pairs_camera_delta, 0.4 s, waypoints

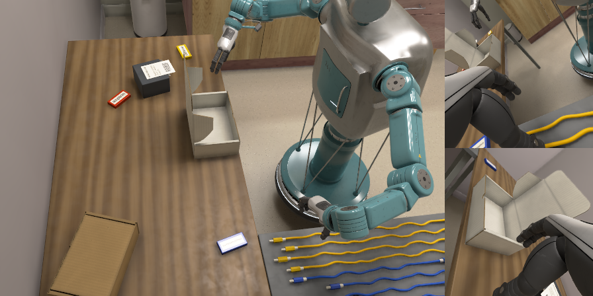R -7 -313 1549, -28 69 67, -36 58 -74, 83, tips 15 -1 125, 21 96 126, 4 97 125. L 265 213 1197, -6 61 79, 42 74 -53, 82, tips 15 1 124, 21 -95 125, 4 -95 126. Base. Camera 1940, 6 -62 -79

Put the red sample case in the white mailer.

R: position x=-14 y=-42 z=+24 rotation rx=-7.4 ry=+11.7 rz=+4.1 grip=-1 thumb thumb_x=+0 thumb_y=+1 thumb_z=+0 index index_x=+0 index_y=+0 index_z=+0 middle middle_x=+0 middle_y=-1 middle_z=+0 | L: position x=-1 y=-1 z=+1 rotation rx=-0.2 ry=+0.2 rz=-0.3 grip=+1 thumb thumb_x=+0 thumb_y=+0 thumb_z=+0 index index_x=+0 index_y=+0 index_z=+0 middle middle_x=+0 middle_y=+0 middle_z=+0 | base forward=+0 left=+0 turn_left=+0.0
